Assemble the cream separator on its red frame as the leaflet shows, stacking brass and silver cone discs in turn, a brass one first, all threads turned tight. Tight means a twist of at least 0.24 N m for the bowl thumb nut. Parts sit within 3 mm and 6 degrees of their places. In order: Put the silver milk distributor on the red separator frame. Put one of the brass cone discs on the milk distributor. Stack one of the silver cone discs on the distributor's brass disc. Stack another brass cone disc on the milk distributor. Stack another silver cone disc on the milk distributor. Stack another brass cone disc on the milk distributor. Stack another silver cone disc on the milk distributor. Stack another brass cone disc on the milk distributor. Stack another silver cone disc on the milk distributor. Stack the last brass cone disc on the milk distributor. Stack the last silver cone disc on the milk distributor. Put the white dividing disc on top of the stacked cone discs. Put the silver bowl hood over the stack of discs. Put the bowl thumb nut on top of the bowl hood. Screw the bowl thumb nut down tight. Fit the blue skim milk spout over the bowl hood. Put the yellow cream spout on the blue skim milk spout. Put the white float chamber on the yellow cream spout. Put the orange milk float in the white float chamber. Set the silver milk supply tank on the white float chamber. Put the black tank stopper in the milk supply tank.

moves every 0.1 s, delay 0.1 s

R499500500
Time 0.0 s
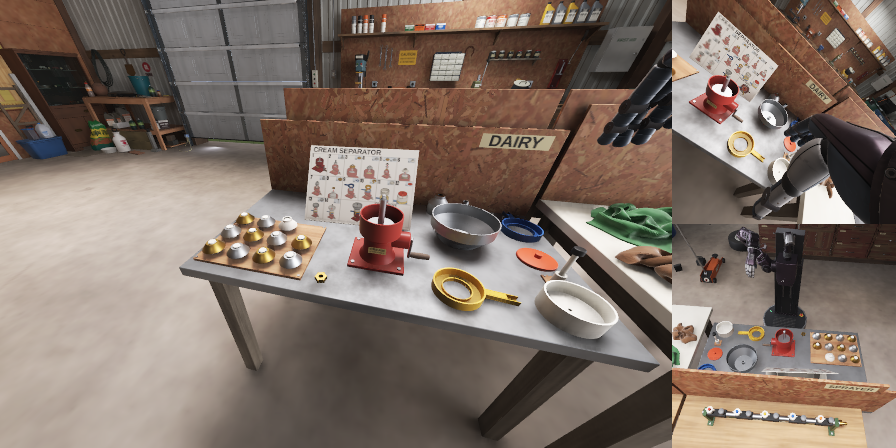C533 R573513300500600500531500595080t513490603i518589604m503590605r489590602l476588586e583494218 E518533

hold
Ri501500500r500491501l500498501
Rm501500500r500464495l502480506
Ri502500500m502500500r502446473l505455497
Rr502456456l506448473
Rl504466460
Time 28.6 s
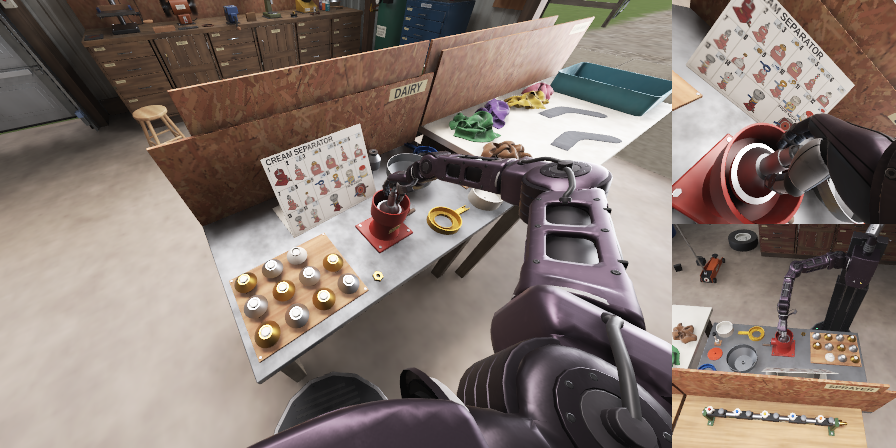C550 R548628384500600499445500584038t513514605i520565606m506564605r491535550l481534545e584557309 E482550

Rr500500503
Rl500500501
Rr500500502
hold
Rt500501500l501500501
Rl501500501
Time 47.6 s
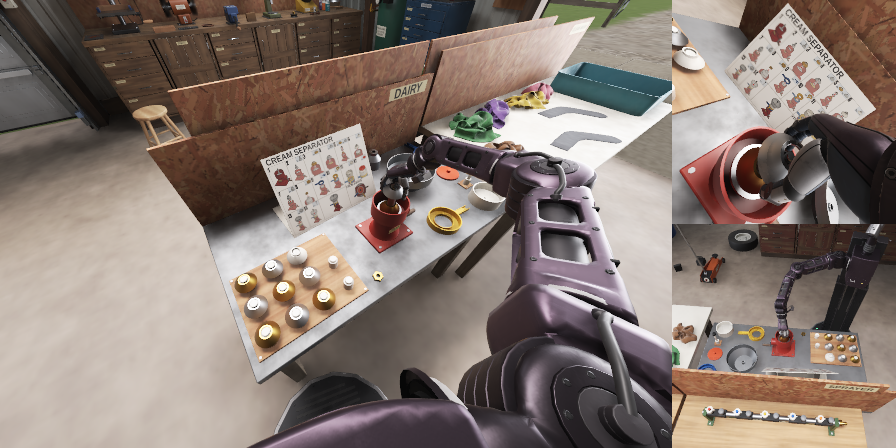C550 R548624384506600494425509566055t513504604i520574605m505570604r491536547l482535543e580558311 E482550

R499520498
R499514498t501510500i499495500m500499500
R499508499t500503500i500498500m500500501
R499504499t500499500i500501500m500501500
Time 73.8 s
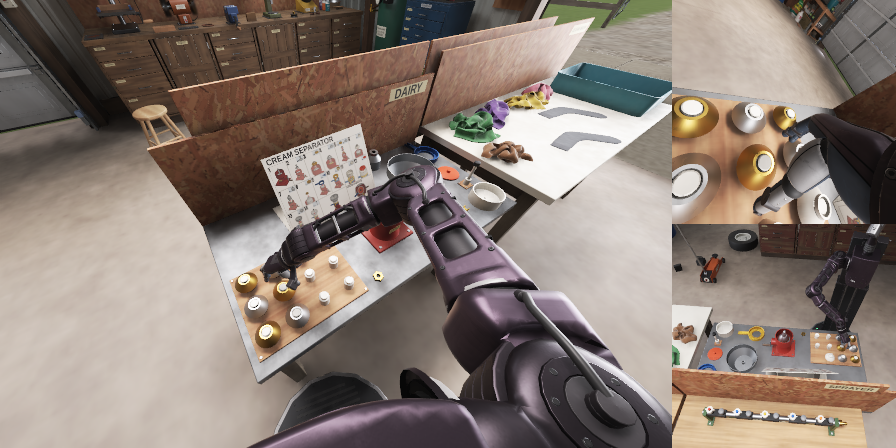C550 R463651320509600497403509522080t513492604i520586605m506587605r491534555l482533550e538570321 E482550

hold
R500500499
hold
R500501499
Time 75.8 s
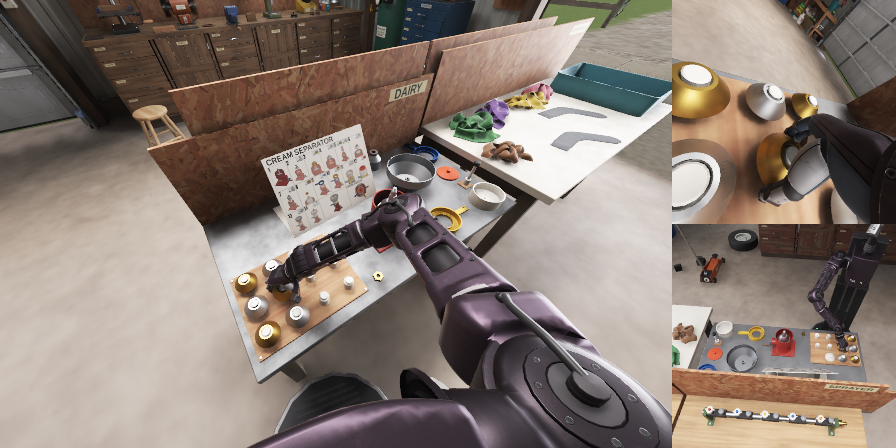C550 R462667320508600498403508521062t513501605i520578605m505575605r491534555l482533550e535582318 E482550

Rt501512500i499494500m500499500
Rt500512500i500492500m500497500r500500498
Rr500500498l501500498
Ri500492501m500496500r500500498
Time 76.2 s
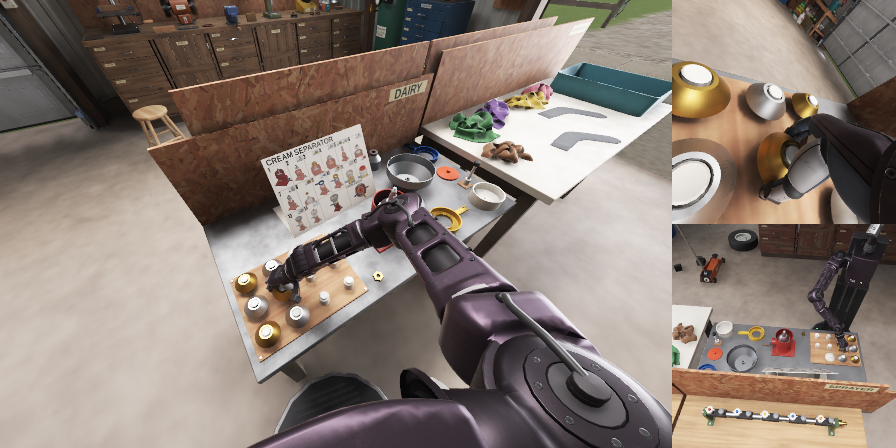C550 R462667320508600498403508521058t513504605i520576605m505574605r491534553l482533548e535582318 E482550

Rt501511500m500498500r500500498l500500498
Rr500500498l500500498
R499498500
R499491500i499492500r500500498l500501498
R499484499i498493500m500498500r500501498
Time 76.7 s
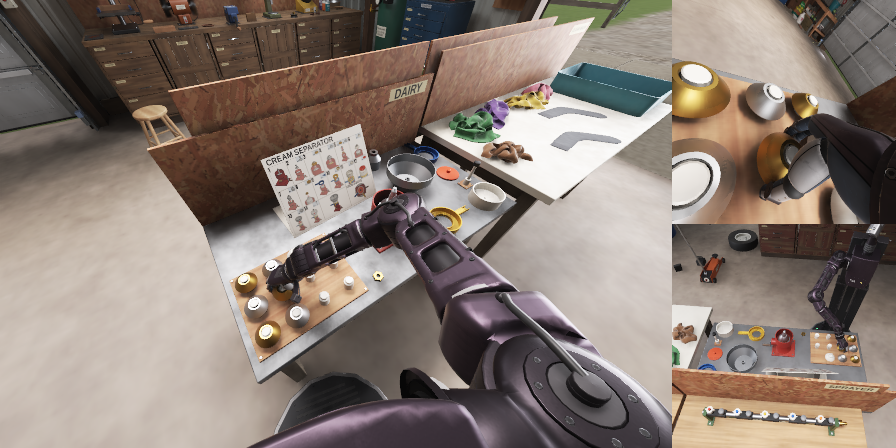C550 R462666320508600498403508521057t512504605i521577606m505572605r492534550l482533545e535581318 E482550

R500479499
R501475500e504480507
R507468504500503499500t502511500r500501498l500501499
R514461510500505499500
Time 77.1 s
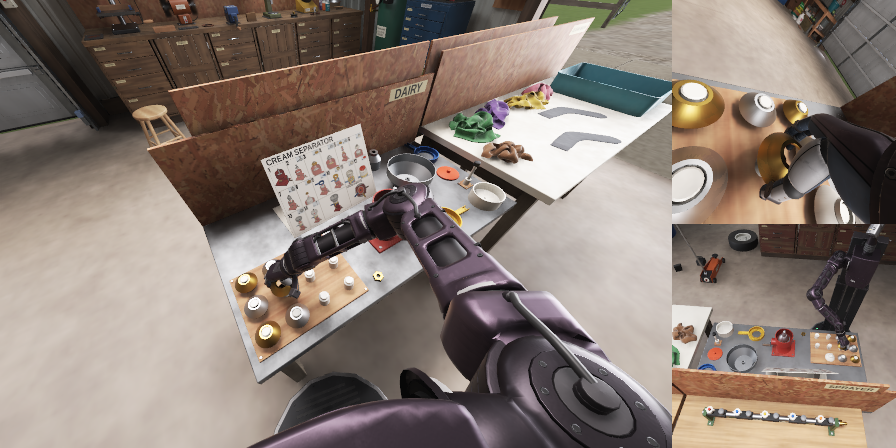C550 R462658320508600498403508521057t512504605i520576605m505572605r492535549l482534544e537575320 E482550

R523459516499506500500
R530461521499506500500
R535465524500507500500
R537469526500507499500e534470496
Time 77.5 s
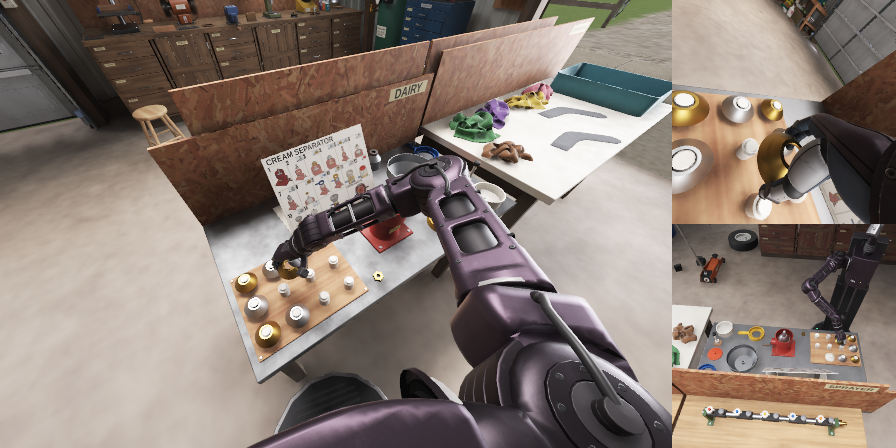C550 R474639328508600497405508531057t513504605i519577605m505571605r492536547l482535543e553560322 E482550

R538472528500506499500e532470494
R539474529500506500500
R541476529500507500500
R542478530500507499500t500510500i500492501r500501500
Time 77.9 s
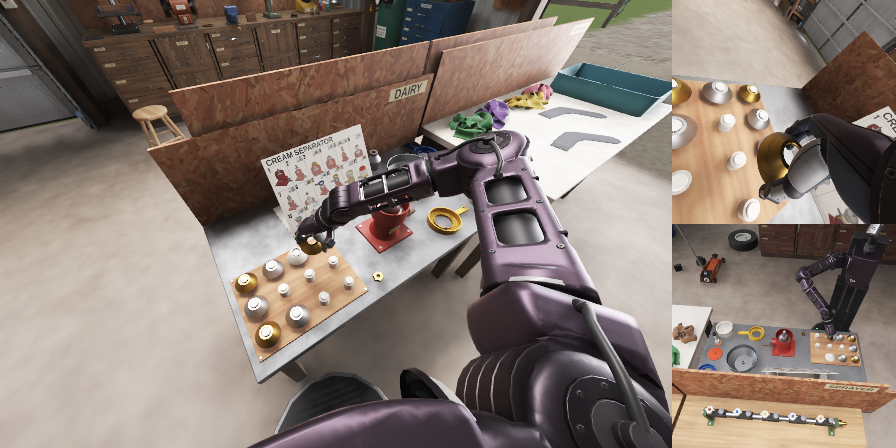C550 R488629339507600497408508539057t513504605i519577605m505571605r492536547l482535543e563551319 E482550

R542480530500507499500
R542481530500506499500e524491487
R542482531500506499500e521495488
R542484531500507500500e520500488
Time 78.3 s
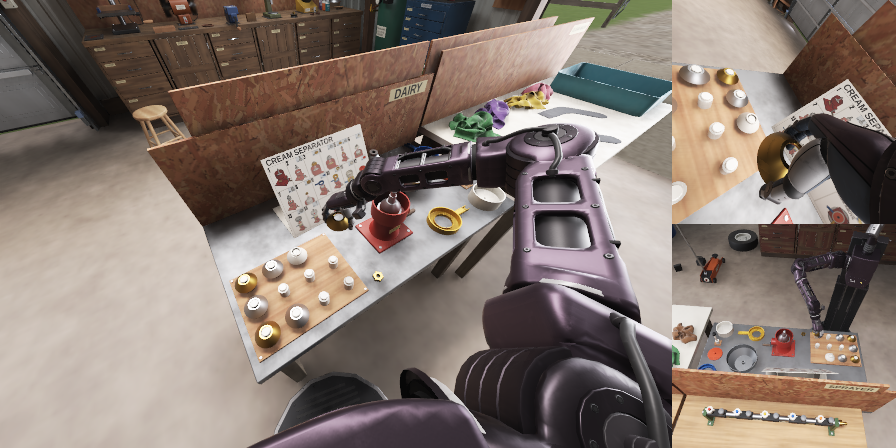C550 R507620353507600496412509548057t513504605i520577605m505571605r492536547l482535543e576546314 E482550

R543485531500507500500e516501490
R544487531500507499500
R543489532500507499500
R543492531500506499500
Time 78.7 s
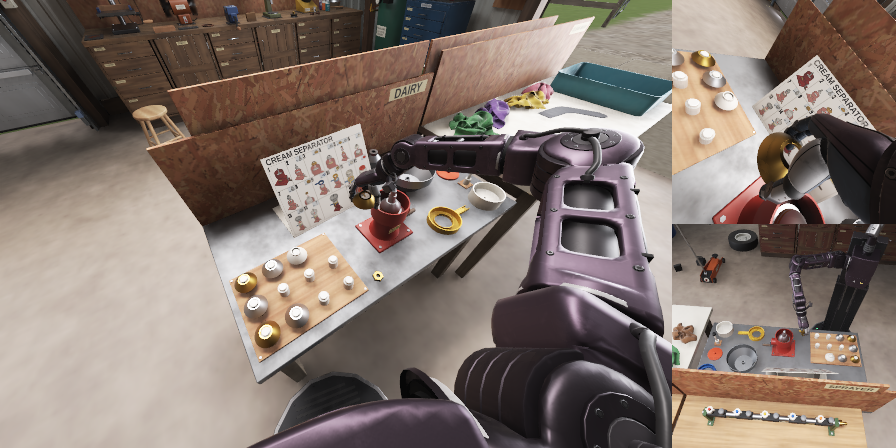C550 R525614367507600494418509556057t513504605i520577605m505571605r492536547l482535543e583546309 E482550

R543495530501506499500
R540499529501506500500
R529505521500505500500
R517509512500504499500
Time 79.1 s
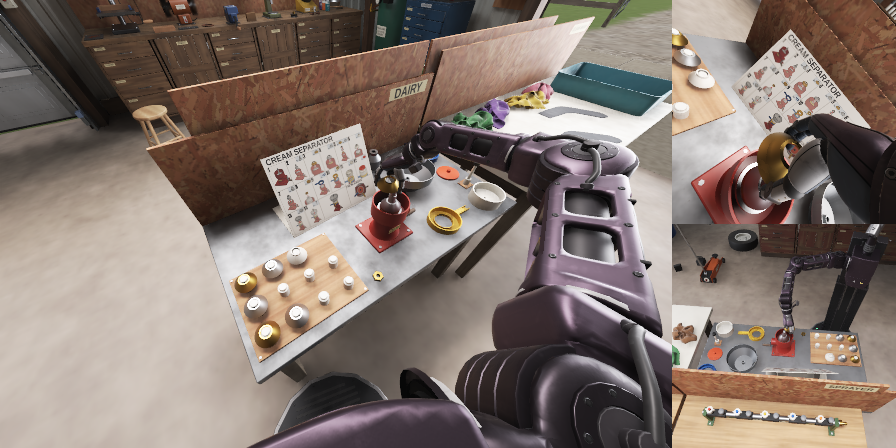C550 R544612380506600494423509564057t513504605i520577605m505571605r492536547l482535543e583550309 E482550

R507507505
R502502501
hold
hold
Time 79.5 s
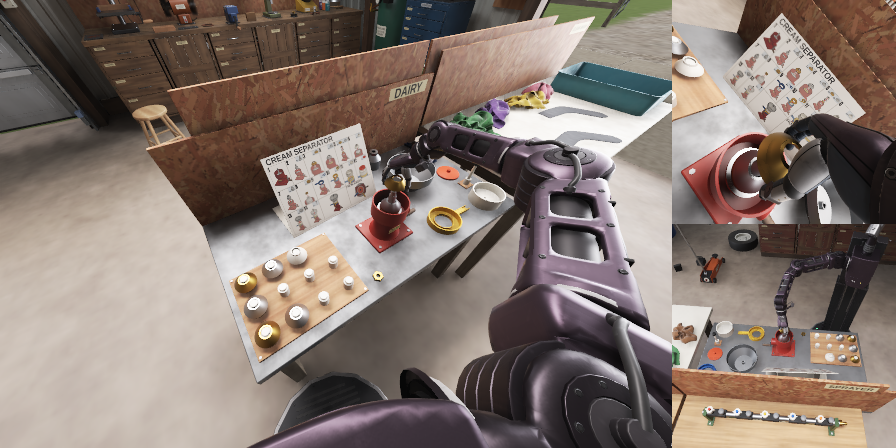C550 R549615384507600493426509566057t513504605i520577605m505571605r492536547l482535543e581553311 E482550

hold
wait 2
R499507498e499500500
R499516498
R499521498
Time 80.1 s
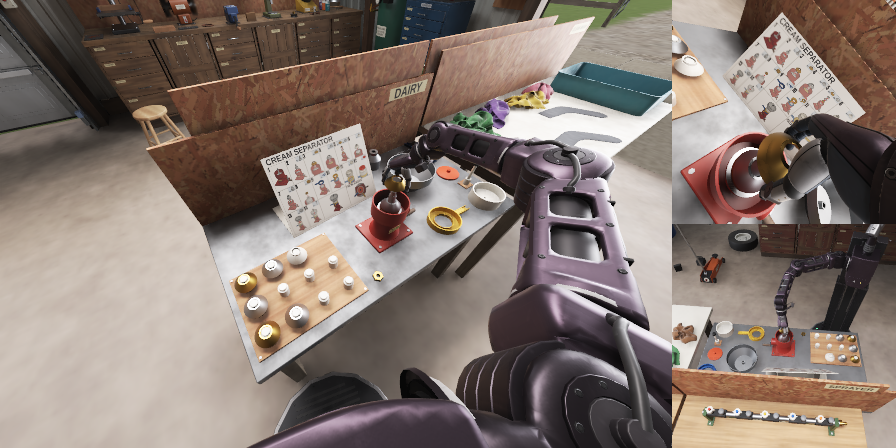C550 R549616384507600493426510566057t513504605i520577605m505571605r492536547l482535543e581553311 E482550

R499523498
R499523499t502511500
R499522499
R499518499
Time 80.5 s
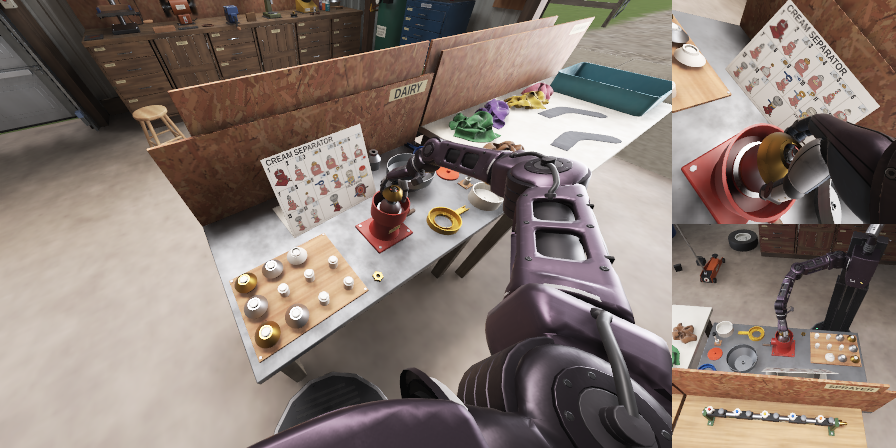C550 R548626383507600493426510566057t513504605i520577605m505571605r492536547l482535543e579558312 E482550

R499512498t501508500i499494500
R499507499t500503500i500498500m500499500
R499504499t500499500i500501500m500501500
R499504499t500497500i500504500m500504500
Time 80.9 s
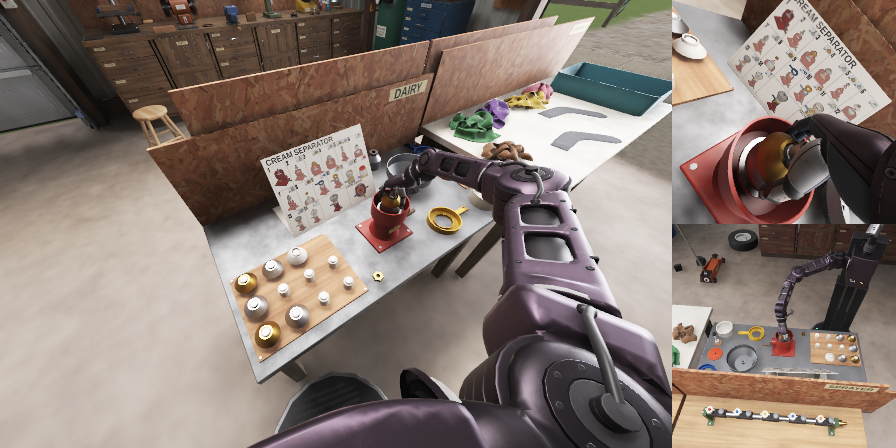C550 R548633384507600493426509566057t513504605i520577605m505571605r492536547l482535543e577562312 E482550

R498505499t500495500i500505500m500506500
R498505499t500492500i500506501m500512500r500498502l500499503
R499503499t500494500i500504500m500512500r500499502
R499501499i500501500m500509500r500498505l500498505
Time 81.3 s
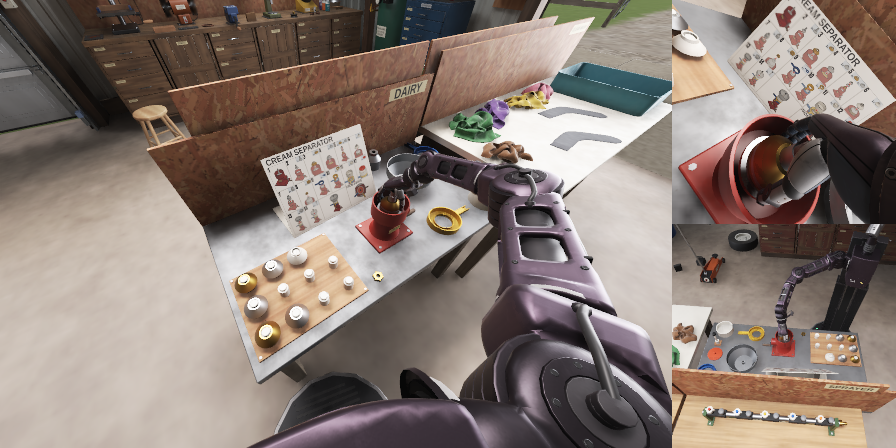C550 R548635384507600493426509566070t513498605i520583605m505579605r492536547l482535543e576564313 E482550

Rm500502500r500499503l500500503
Ri500502499
Rm500500499r500500502l501500501
Rl500500501
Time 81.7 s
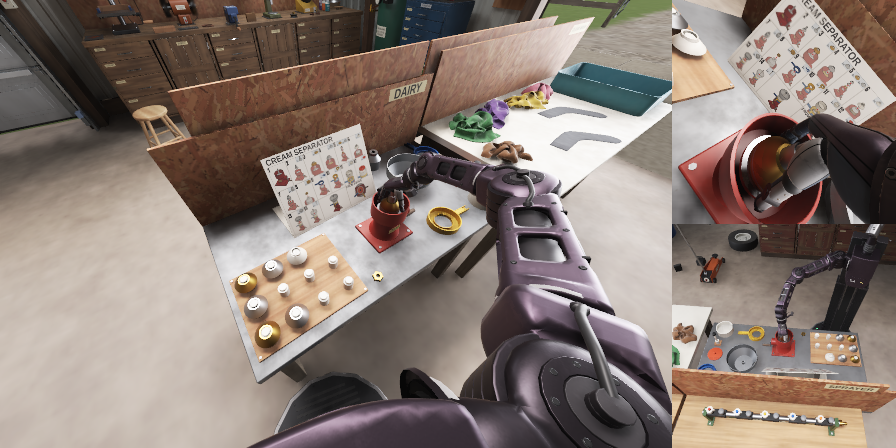C550 R548635384507600494426509566075t513495605i520581607m505584605r492534552l481534548e576564313 E482550

Rm500500499l500500501
R499498499m500501500r500500502l500500501
R499490499
R499480499r500500502l501499501
R499475498e507483498
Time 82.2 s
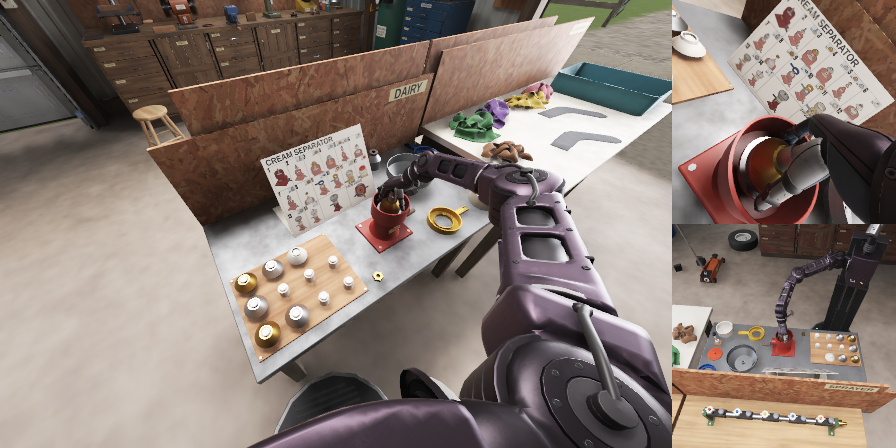C550 R548633384507600493426509566075t513495605i520581607m505584605r492534555l482533549e576563313 E482550

R500474498
R500473499m500499500
R499474499
R498476497
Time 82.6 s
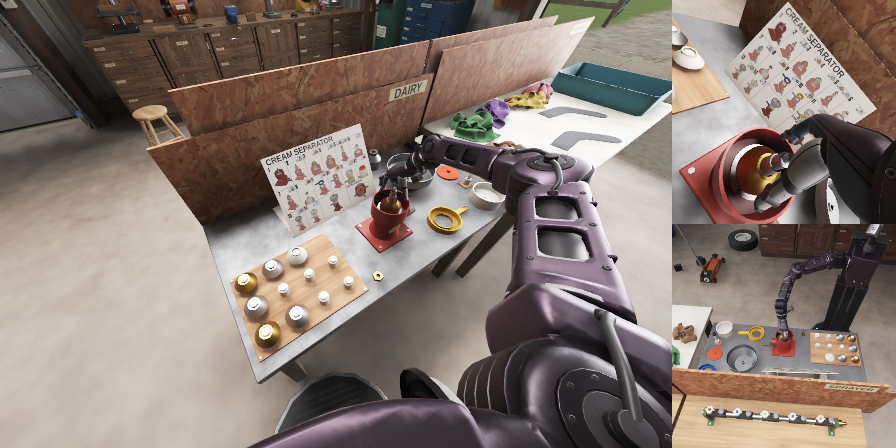C550 R548622384507600494426509566075t513495605i520581607m505584605r492534555l482533550e579556312 E482550

R496478494500499500500t500497499i500506498m500503500
R487485485500497500500
R477494474500496500500
R468501464500494500500i500504499e512488490
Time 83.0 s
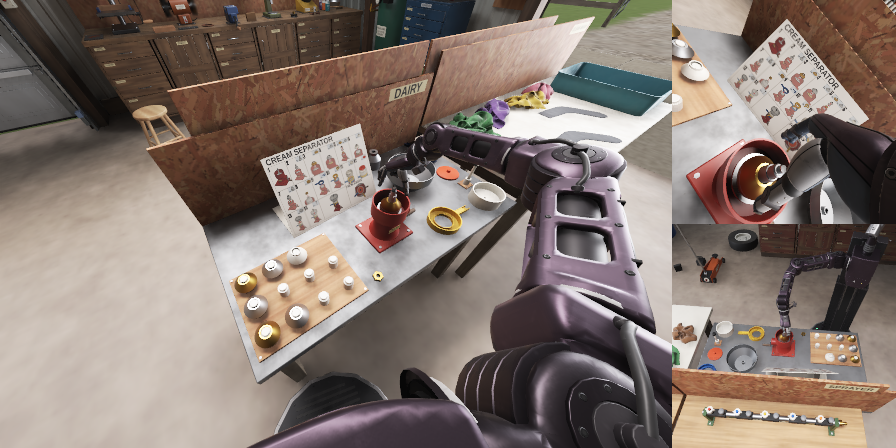C550 R544615380507600494424509564079t513492604i520583606m505586605r492534555l482533550e582551310 E482550

R463504459500493500500
R462506458500493500500
R462508457500493501500
R462510457499493501500
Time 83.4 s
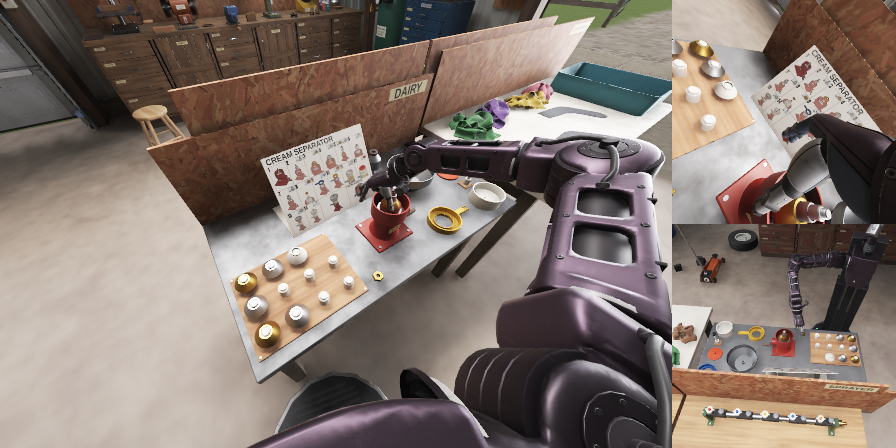C550 R529617363508600495418509557080t513492604i520586605m505587605r492534555l482533550e586547307 E482550

R462511457499493500500e497505503
R462512458500493500500e493505506
R462512458500493501500
R462514458500493501500
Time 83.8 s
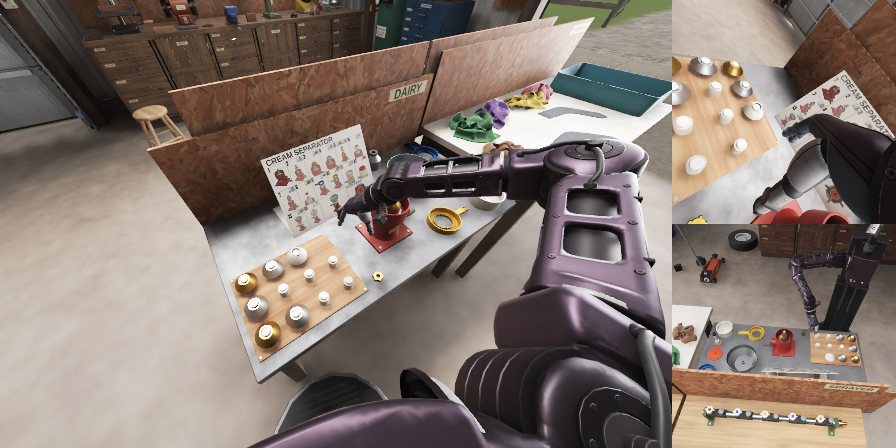C550 R513622345508600496413509548080t513492604i520586605m505587605r492534555l482533550e585549308 E482550

R463515459500494500500
R463516459500494500500
R463518459499493500500
R464520460500493500500
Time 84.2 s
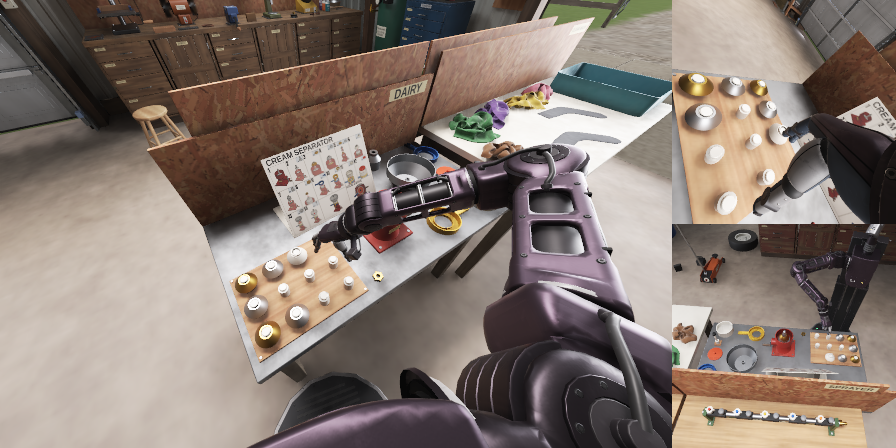C550 R498629327509600497408509539080t513492604i520586605m505587605r492534555l482533550e577553313 E482550

R465522461500493501500e470526511
R466524461500493501500e467529509
R467527463500493500500e466530507
R470533467500493500500e467535502
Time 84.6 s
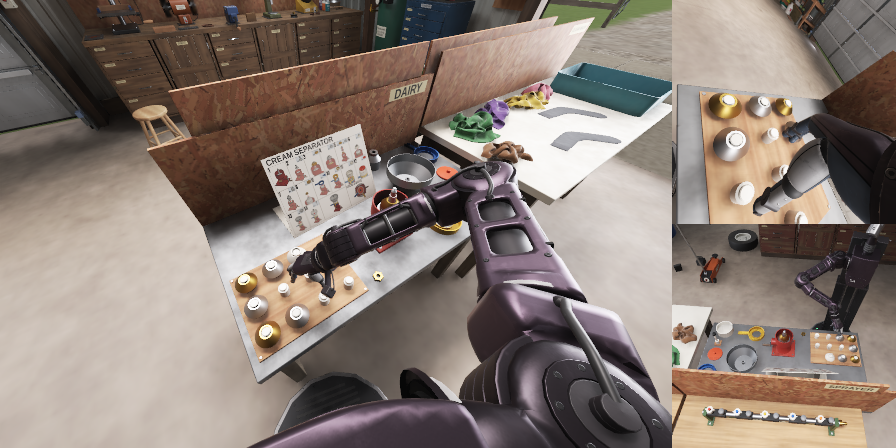C550 R483639311509600498405509529080t513492604i520586605m505587605r492534555l482533550e564564318 E482550

R475535473500494501500e472533498
R485531482500495501500
R493524490500496500500
R498514496
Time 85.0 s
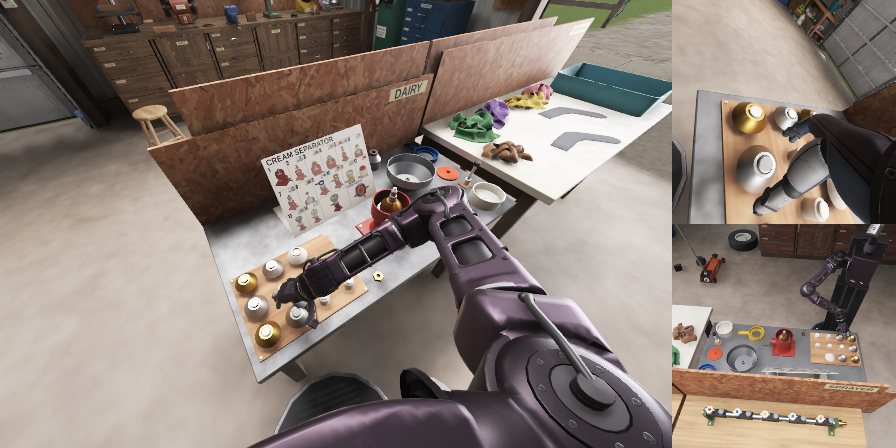C550 R475652301509600498403509521080t513492604i520586605m505587605r492534555l482533550e552577318 E482550

hold
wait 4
R499500500
hold
hold
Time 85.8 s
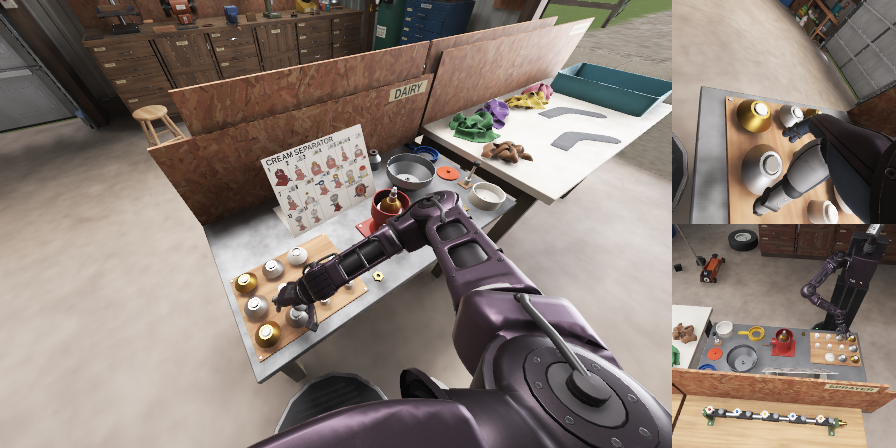C550 R474655301509600498402509520080t513492604i520586605m505587605r492534555l482533550e550580318 E482550

hold
R500509500
R500518500
R500522499
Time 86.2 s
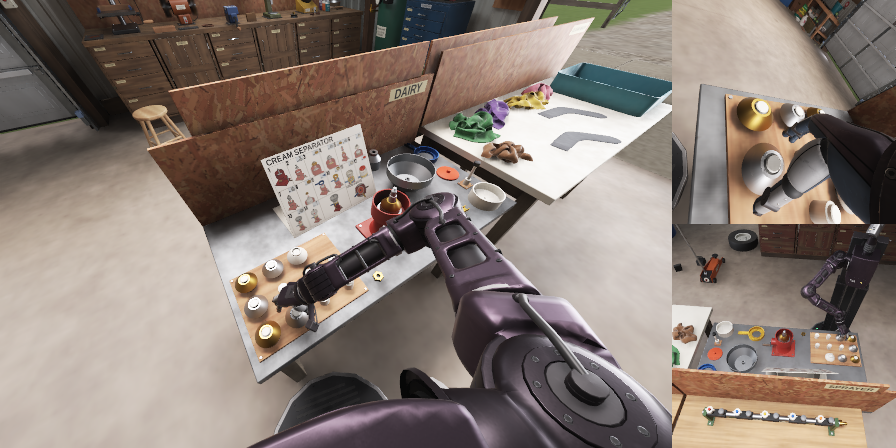C550 R474657301509600498402509520080t513492604i520586605m505587605r492534555l482533550e550581317 E482550

R500522499
R500517499
R499512499
R499506500
